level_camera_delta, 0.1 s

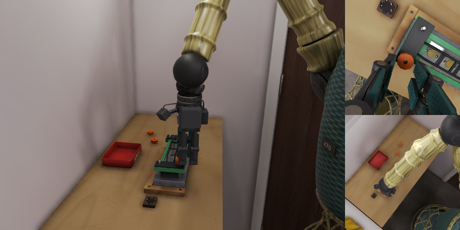R 43 378 736, -1 100 -1, -7 1 100, 32. Camera 1364, 0 34 94, 100 -1 0

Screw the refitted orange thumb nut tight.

R499500493500533500491
